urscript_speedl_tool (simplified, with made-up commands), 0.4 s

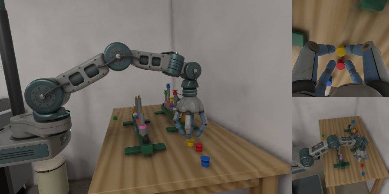R 174 270 660, -1 100 1, 93 1 -38, 42, tips 0 -31 157, 31 0 157, 0 31 157, -30 0 157. Base. Camera 1150, -1 16 99, 100 6 0

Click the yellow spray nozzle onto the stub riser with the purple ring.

speedl(in_tool([0.002, 0.003, 0.092, 0.00, 0.00, 0.00]), a=5)
rq_move(188)
set_thumb([0.000, 0.000, 0.000])
set_index([0.000, 0.000, 0.000])
set_middle([0.000, 0.000, 0.000])
set_ring([0.000, 0.000, 0.000])
set_base([0.000, 0.000, 0.000])
